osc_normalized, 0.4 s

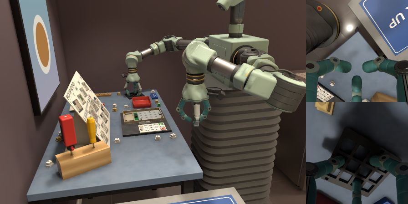R 483 -504 875, 0 0 -100, -97 -23 0, 52, tips 0 -34 146, 30 17 146, -30 17 147. L 342 383 1048, 0 0 -100, 17 99 0, 22, tips 0 19 132, 16 -10 133, -16 -10 132. Base. Camera 606 1184 1446, -14 -93 -35, -99 16 -4

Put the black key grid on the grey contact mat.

[-0.001, 0.002, 0.002, 0.000, 0.000, 0.000, 0.64, 0.000, 0.052, 0.000, -0.059, -0.039, 0.000, 0.051, -0.031, 0.005, -0.001, 0.002, -0.001, 0.000, 0.000, 0.000, 0.69, 0.000, 0.000, 0.000, 0.000, 0.000, 0.000, 0.000, 0.000, 0.000, 0.000, 0.000, 0.000]
